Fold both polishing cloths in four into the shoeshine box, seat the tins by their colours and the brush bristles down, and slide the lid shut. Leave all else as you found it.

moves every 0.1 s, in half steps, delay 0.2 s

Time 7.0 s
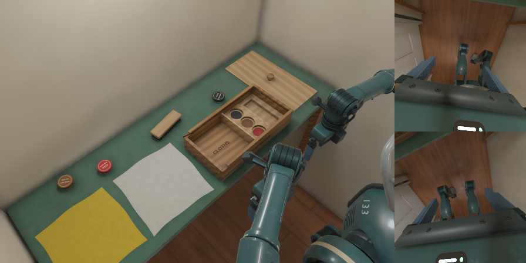C553 R598721398501600500581499559110e660681435 L547704342500600500581500558110e521647271

hold
B503501501
B511504503
B523508506
B534512509
B544515512
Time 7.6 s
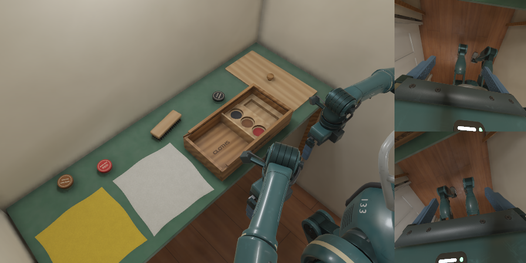C553 R595721400501600500581500559110e658681436 L545703343500600500581500559110e520647272

B552518514
B557521515
B561523517
B563523518
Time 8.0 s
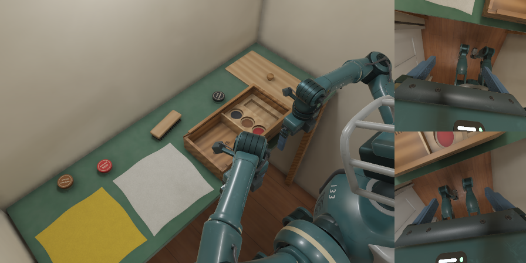C553 R575721410501600500578500562110e639681448 L527704352500600500579500562110e506647279

B562522517
B559521516
B555520515
B547517513
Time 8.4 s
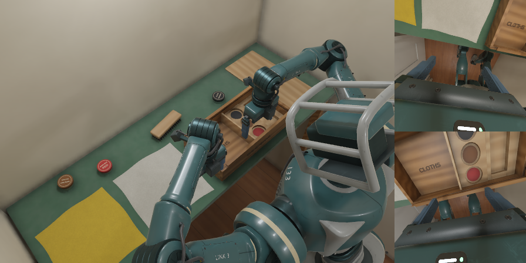C553 R547721423501600500575499566110e609681463 L502704362500600500576500566110e485647288

B538514510
B528510508
B518506505
hold
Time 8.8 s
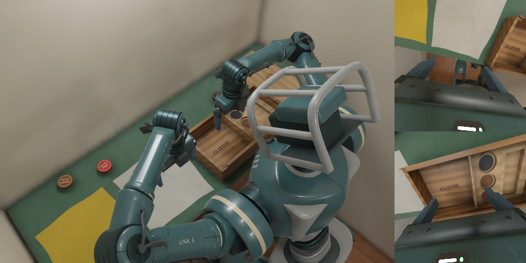C553 R526721431501600500573499569110e585681474 L483704368500600500573500568110e468647294

hold
hold
hold
hold
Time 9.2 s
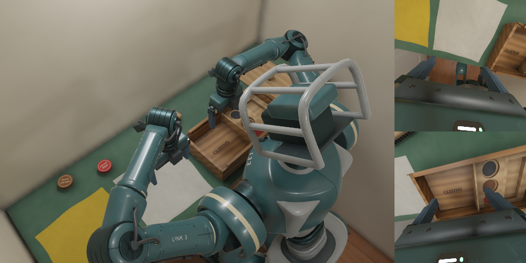C553 R523721432501600500572499569110e580681477 L481704369500600500573500569110e464647296

hold
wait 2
L498500499500498500500
L495498497502496499500
L492496494502494499500
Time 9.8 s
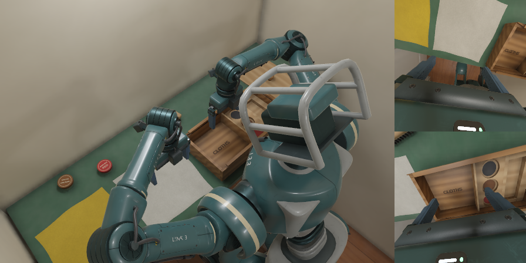C553 R523721432501600500572499569110e580681477 L480704369500600500573500569110e464647296

L487494491502492501500e507502483
L484494490502488501500e513500479
L482494489504486501500e511504476
L481494485506484498500e510510470
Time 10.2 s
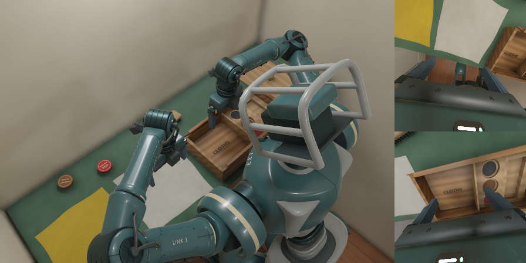C553 R523721432501600500572499569110e580681477 L478703368500600501569499572110e465648294

L478492484506482498500e511510467
L477492480508480498500e511516467
L475492478508478498500e511520461
L474492476510478497500e511522461
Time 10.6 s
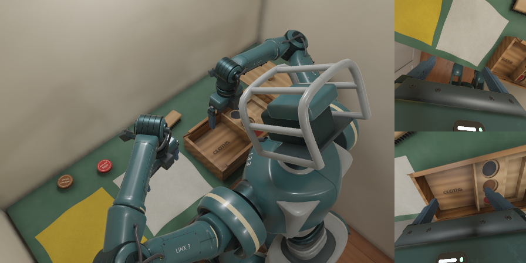C553 R523721432501600500572499569110e580681477 L474701365500600506560495580110e467650288

L474494476509476495500e511524461
L476496476511476495500e511530461
L476498476510476493500e511534461
L478500475510476491500e507538462
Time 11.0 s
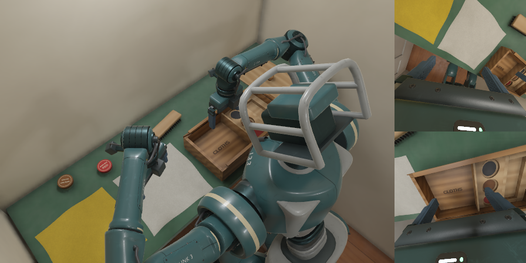C553 R523721432501600500572500569110e580681477 L469700360502599513544488589110e469655279

L479502477512478490500e506542465
L481504479513478488500e505546467
L484506482513480488500e502548472
L485510486512482486500e497550478
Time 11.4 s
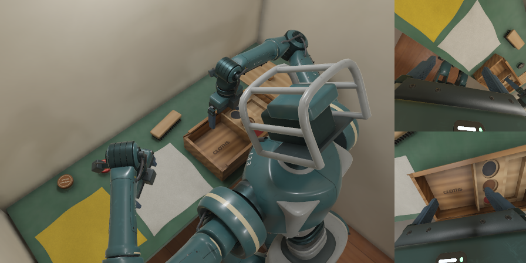C553 R523721432501600500572500569110e580681477 L464700355506597523528477593110e471663271

L489512491512484484500e494552481
L493514496512486484500e490554488
L494514502510488484500e486554494
L497516505507492483500e482550501
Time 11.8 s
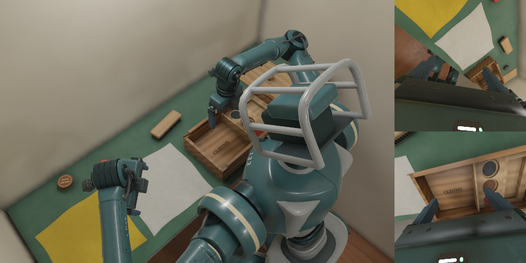C553 R523721432501600500572500569110e580681477 L461702352513593533512465593110e471674266

L499516511506494484500e476552505
L503514516506496484500e472550512
L506512521504498486500e472542517
L509512524502500487500e470532524
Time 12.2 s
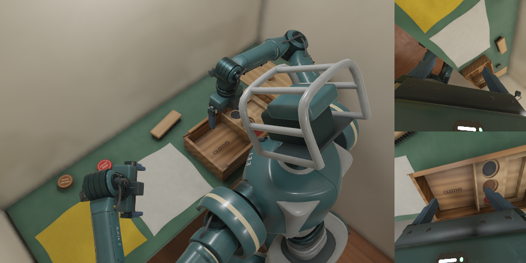C553 R523721432501600500572499569110e580681477 L461705354522589540502459591110e467685265

L510512526499502490500e468526526
L511510528498504492500e468522533
L512508528496504493500e469516535
L512506528494504495500e468512539
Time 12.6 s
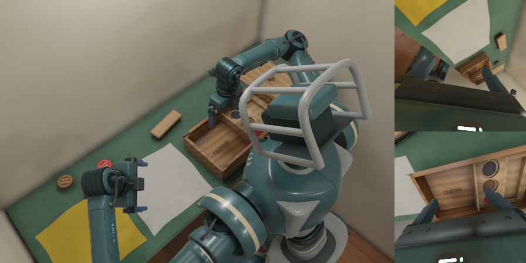C553 R523721432501600500572499569110e580681477 L462707359530586541499458591110e461693270

Re502498499 L512504528491504498500e472498538
Re499500498 L512504526490504501500e474488537
L512502526488504502500e477478540
L512502526487504504500e477474540
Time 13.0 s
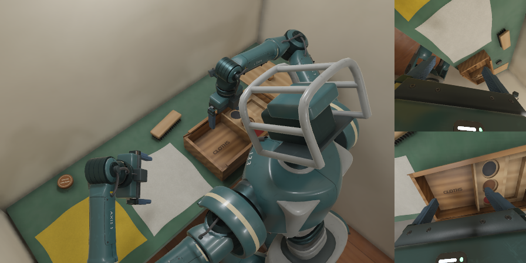C553 R523721432501600500572499569110e580680477 L465708364533587536500461592110e454695277

L508500520485502507500e481470535
L507500515486500508500e486466531
L503498511486498510500e491464526
L500498508487498512500e494464523
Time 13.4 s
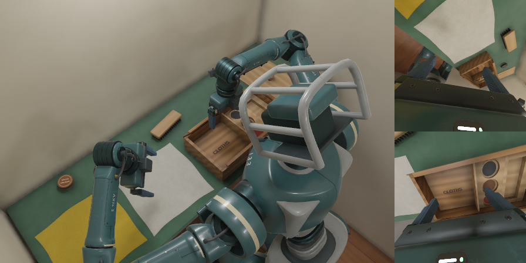C553 R523721432501600500572499569110e580681477 L467709369531591527503471596110e450690285

L497498505487496512500e498464520
L495498504487496512500e499462519
L494496502487494512500e502462514
L494496500489494512500
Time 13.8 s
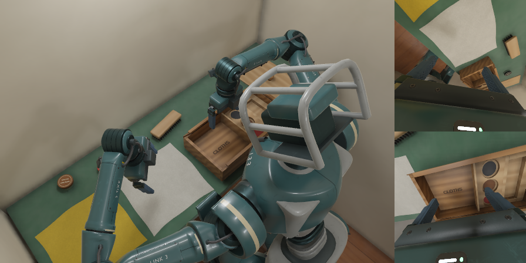C553 R523721432501600500572499569110e580681477 L467709371523596518503481598110e448683290

L491494498489492512500e507464508
L491494497491492511500e510464505
L491494497493492511500e509470503
L490496495492494509500e507476504
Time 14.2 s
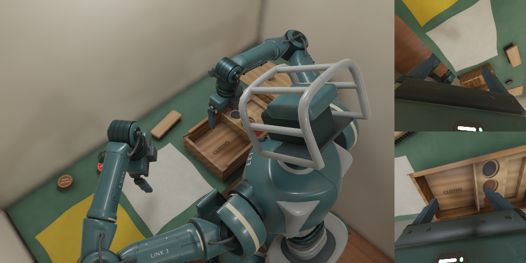C553 R523721432501600500572499569110e580681477 L465708371514598510499490599110e449675293

L490496495492494509500e507476504
L492494494494494508500e509478502
L494496495495494506500e506484500
L495496497497496505500
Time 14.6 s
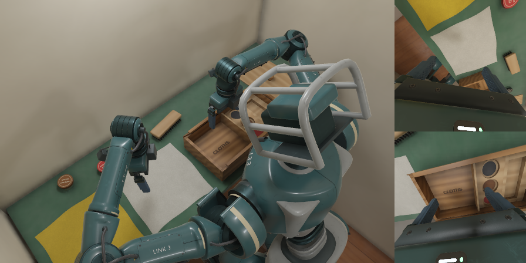C553 R523721432501600500572499569110e580680477 L463707370507600505495495600110e451669294

L495498497497498503500
L498498499499498502500
hold
hold
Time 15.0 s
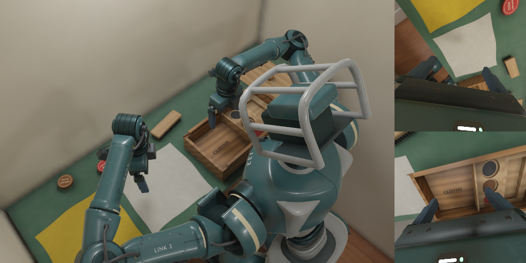C553 R523721432501600500572499569110e580680477 L462706369504600503492497600110e451667294

hold
R482500482498524501466 L480510498499492498466
R462500465498550501500 L461524497499482498500e499512490
R448500453498568501500 L457554496499466498500
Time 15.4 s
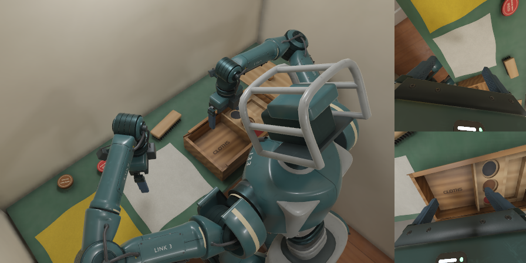C553 R523721432501600500574500568110e580680477 L462706369504600503491497600110e452667294

R445500448497574503500 L468578499499454498500
R444506446495580504500 L477596499499450496500
R445510448495580504500 L479596498499454496500e488548489
R445520448497580503500 L483588499501458496500e489552491
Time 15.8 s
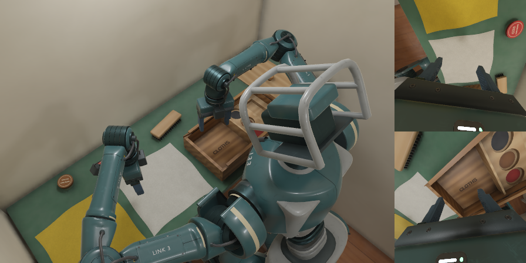C553 R512721421499600498597501524076e569677472 L454719368505600504465498594077e450671292

R445530448494582502500 L485578500501464498500e492542494
R445544450494582502500 L492552500500478500500
R448554451492580502500 L496524499500490500500
R453558456492574502500 L498506501
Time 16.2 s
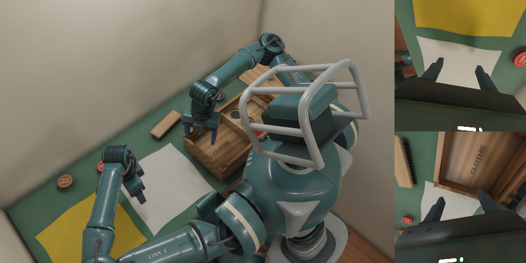C553 R500726410497600496594502466076e557674465 L451736368507600505440500580076e448681291

R459552462494564502500
R474534476496542501500 L500500500500500500500
R488516489498520501500
hold
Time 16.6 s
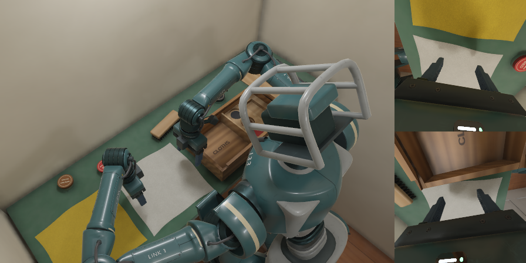C553 R491737401494600495566500425076e547677458 L450738368507600505438500578076e448682290

hold
R500500500
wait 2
R484520488491498513500 L512520511509498489500
R468540478482498522500 L525542520517498480500
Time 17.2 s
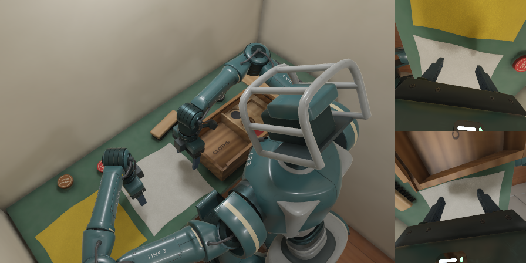C553 R490738400494600495562500422076e546678456 L450738368507600505438500578076e448682290

R468554478482498522500 L525554520516498478500
R476552484486498517500 L519552513512498484500
R488542489 L511544507508500491500e499524496
R495528497497500503500e498508499 L502530501
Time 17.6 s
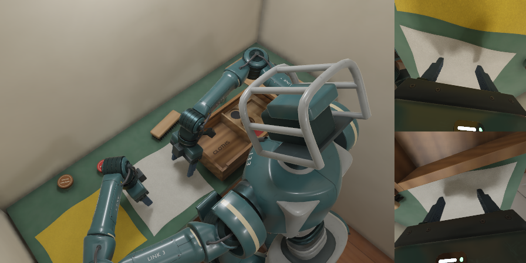C553 R485747397481597484563500423076e546684459 L454746372519597515437500577076e448686289

R498516501 L500516500
R501508502
hold
hold
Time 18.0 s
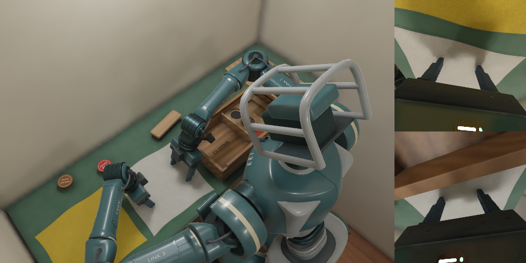C553 R484751396478596481564499423076e546687459 L455750372521596518437500577076e448689288

R498506501502500499490 L500508500500500500490
R498506501502500499490 L501506502500500500490
R498506501502500499490 L501506502500500500490
R499506502502500499490 L500506500500500500490
R499506502502502499490 L500506500500500500490
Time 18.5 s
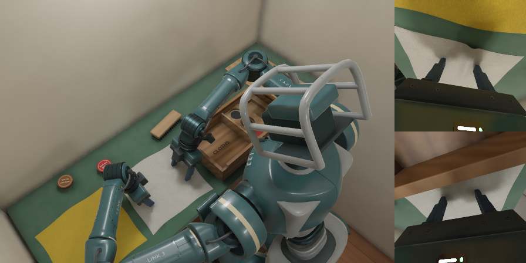C553 R484751395478596481564499423062e546687459 L455750372521596518437500577066e448689289

R499506502502502499490 L500506500500500500490
R499506502502500499490 L500506500500500500490
R499506502502500499490 L500506500500500500490
R499506502502500499490 L498506501498500501490
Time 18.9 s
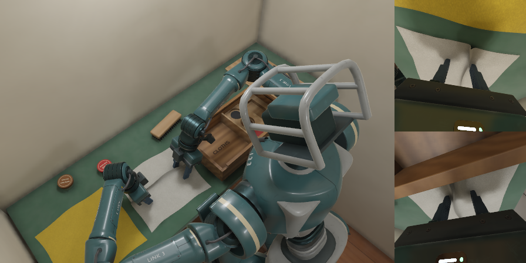C553 R484751395478596482563499423043e546687459 L455750372521596518437499577044e448689289

R499506502500500500490 L498506501498500501490
R499506502500500500490 L500506500500500500490
R499506502502500499490 L499506498500500500490
R501504502502500499490 L499504498500500500490
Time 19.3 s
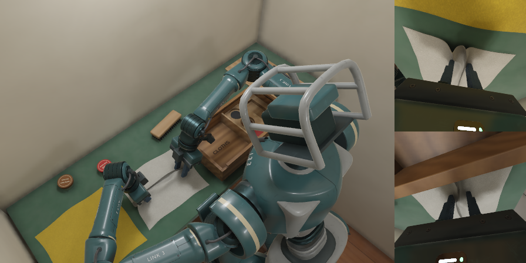C553 R484751395478596481563499423024e546687459 L455750373521596518437500577025e448689289

R499504502502500499491 L498504499498500501490
R499504502500500500493 L498502501500500500493
R499502502500500500495
L500502500500500500495
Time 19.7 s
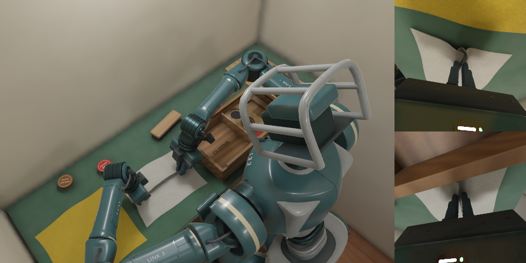C553 R484751395478596482563500423006e546687459 L455750372521596518437499577006e448689289

R500504500502500499500
hold
hold
hold
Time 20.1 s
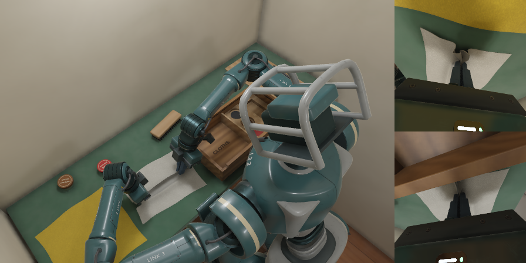C553 R484751396478596482563500423003e546687459 L455750373521596518437499577003e448689288

R502472501 L499470498
R502436501 L499436498498500499500
R502406501 L500408500
R502398501502498499500 L500398500500502500500
R507408502507486502500 L506406500506516505500
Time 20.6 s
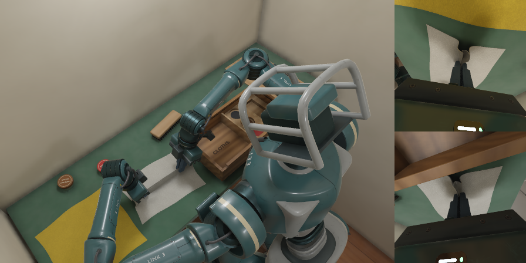C553 R484745396478596482563500423003e547684459 L455744372521596518436500577003e448688288

R515426500511470509500 L515424500512530507500
R521448500515456516500 L525448505519542509500
R523466501516446520500 L534468509524550510500e507494489
R525482501515442523500 L544482514526552509500
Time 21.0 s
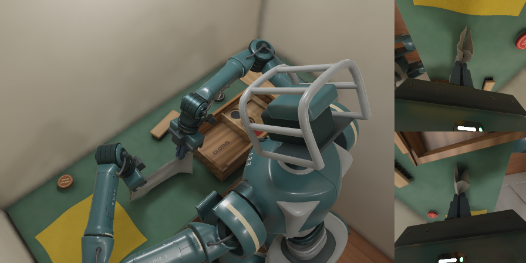C553 R485726396477596484571505430003e549675459 L457725372521596520445495583003e449684288

R525490501511440524500 L551490516528552508500
R525494499509442524500 L556494519526552505500
R526494496507442523500 L559494522525554501500
R525494494503440522500 L562494525523554499500
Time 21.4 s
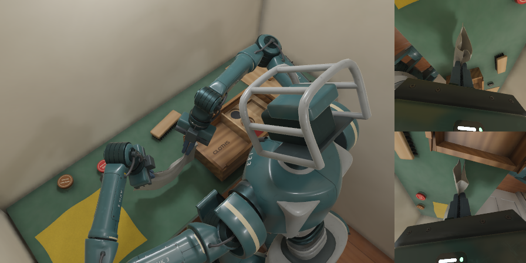C553 R490721396468593482590525465003e555675463 L466720375522593529479475595003e450684286

R522494496500440521500 L562496525520554498500
R521496494501438516500 L562496525515554495500
R520496492498438509500 L559498524509556495500e483472553
R517496493497440505500 L555498523505554496500e483466562
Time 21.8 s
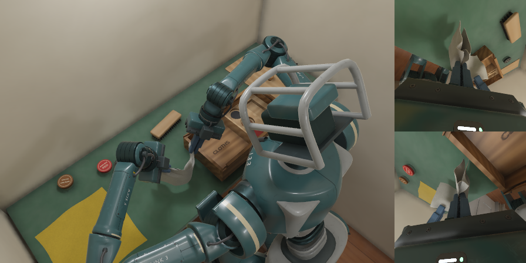C553 R496719396462587469591541506003e562682470 L478719380534588534517459590003e449684289

R515496493499444504500 L549496523503550497500
R511498495501464502500 L531498514503532497500
R505500496500482500500 L514500506502516499500
L504500501
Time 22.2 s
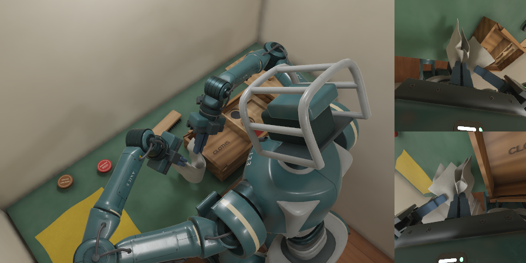C553 R499718394474585455578546542003e563689472 L490718385547585522548455575003e445678301

R500500500500498500500 L502500501500502500500
L500500500
hold
hold
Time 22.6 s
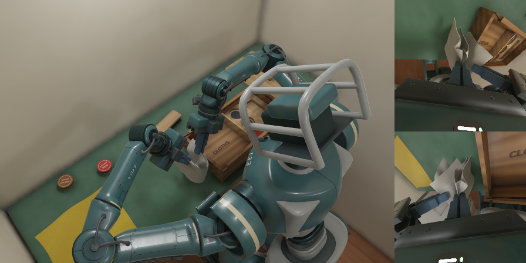C553 R500718394478585452574546549003e562690471 L492718386549585519553454571003e444677304

hold
hold
hold
hold
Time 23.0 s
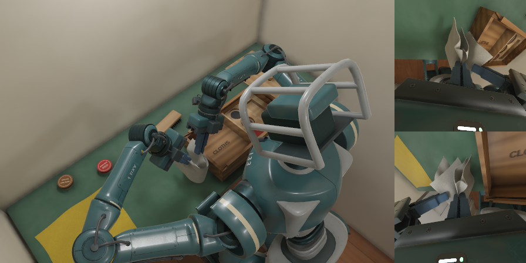C553 R500718394478585452574546549003e562690471 L492718386549585519553454571003e444677304

hold
hold
hold
hold
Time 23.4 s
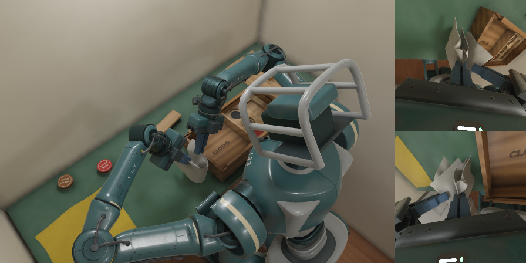C553 R500718394478585452574546549003e562690471 L492718386549585519553454571003e444677304

hold
hold
hold
hold
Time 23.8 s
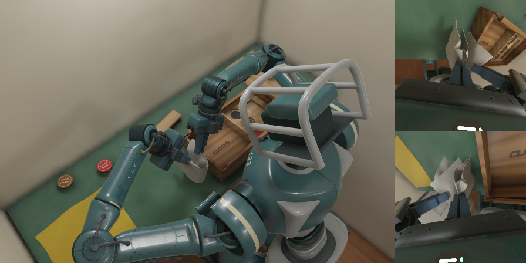C553 R500718394478585452574546549003e562690471 L492718386549585519553454571003e444677304

hold
hold
R516514518 L518510518
R534530538501502502500e554520528 L538520535502500501500
R549544552499502502500e574528532 L553532551
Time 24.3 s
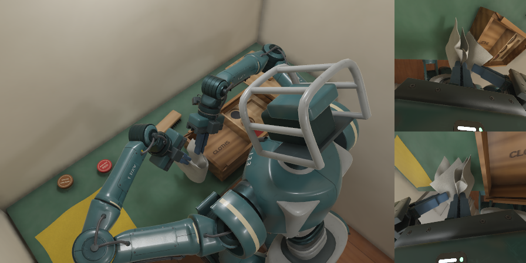C553 R500718394478585452574546549003e562690471 L492718386549585519553454571003e444677304

R554550555 L558538554
R554552553 L558544554502500499500e498486582
R552550549 L555546550e504486582
R552550547 L552550547
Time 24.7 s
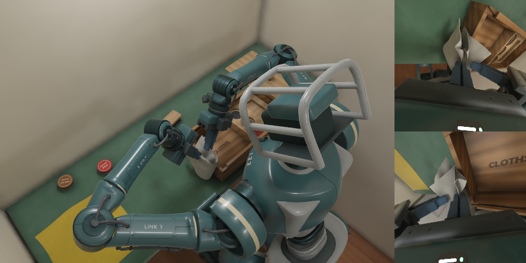C553 R509727403476585452574547548003e576696478 L501724395549585519553454571003e443674317

R552550547 L550552548
R549546546500500500500 L549548546
R544544543 L546546541
R535538533 L536540535e517502562
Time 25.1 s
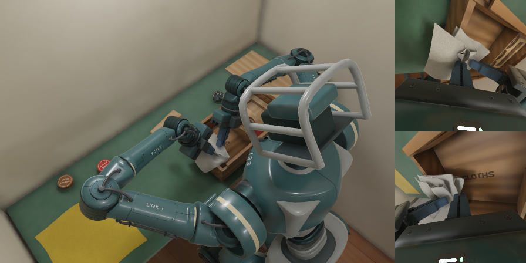C553 R520737414477585452574547548003e594703481 L513734406549585520553453570003e444673335

R523530522500500500517 L524530524
R514518511 L512516511
hold
R500500500 L500500500
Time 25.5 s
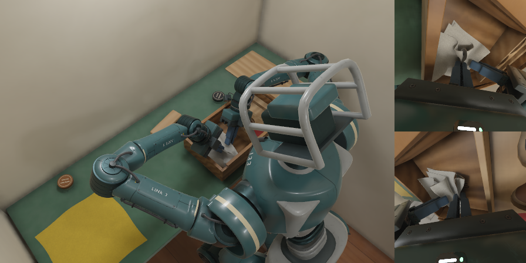C553 R528746421476585452574548548009e607707480 L520742413549585519553453571003e447673348

R501496502 L501500502499502502500
R509484510 L506500507489506512500
R520466519 L512498513477510521500
R532440530 L520496519467512529500
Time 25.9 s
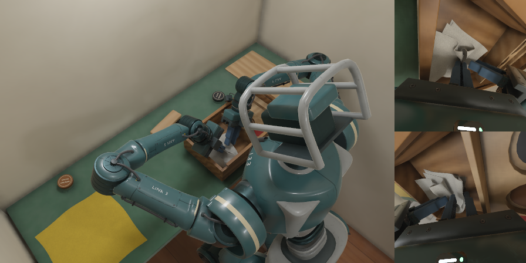C553 R529746421476585452574548548020e608707480 L521743413549585519553453571003e447673349

R539422540501500498500 L523498520462514534500
R552428555507500489500e545458491 L522500518462514534500e590474596
R563444571511500482500e543462489 L520504519466512533517e591482586
R568456580514500477500e536472489 L515506516473510529500
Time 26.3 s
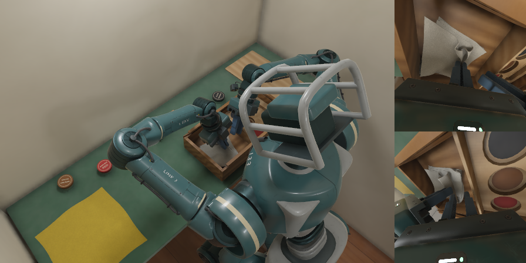C553 R535735427477585453574547548020e616702479 L524743417533594496566480573003e458668367

R567460582515500475500e528476489 L514508512478508523500
R562464575514500477500 L508506506486504515500
R552472562511500482500 L503504503
R529484535507500488500 L509500510502500499500
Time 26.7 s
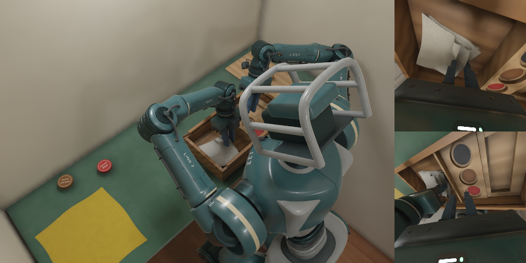C553 R548724443489592461580531551020e624695477 L528744420511596473572511568020e475666382

L520504517
L523506522501500498500
L520506519501500498500
R500500500 L514502512
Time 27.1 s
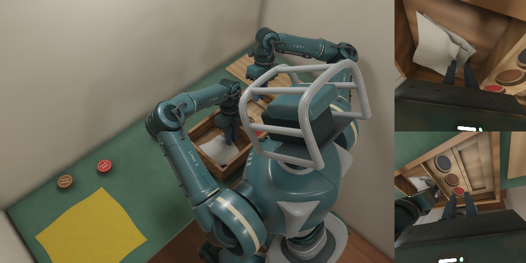C553 R555720451498594466582521553020e626694476 L530745422509595471572513568020e479667385

hold
hold
hold
L500472500
